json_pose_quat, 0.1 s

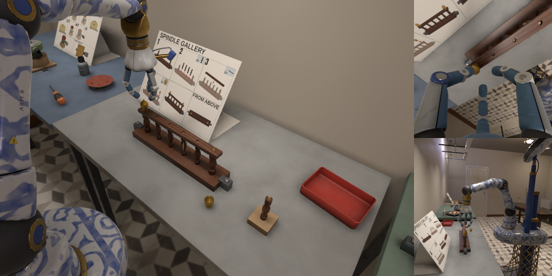R 504 285 193, 2 0 -100, -87 -49 -2, 38, tips 0 -27 146, 24 13 147, -24 14 147. Base. Camera 128 -357 616, 55 54 -64, 72 -70 3
{"arm": {"position": [0.504, 0.285, 0.193], "rotation": [0.007, -0.864, 0.503, -0.010], "gripper": 0.038, "thumb": [0.000, -0.027, 0.146], "index": [0.024, 0.013, 0.147], "middle": [-0.024, 0.014, 0.147]}, "base": [0.000, 0.000, 0.000]}

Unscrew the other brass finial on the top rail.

{"arm": {"position": [0.506, 0.305, 0.182], "rotation": [-0.005, -0.844, 0.536, -0.002], "thumb": [0.000, -0.026, 0.146], "index": [0.023, 0.013, 0.146]}}
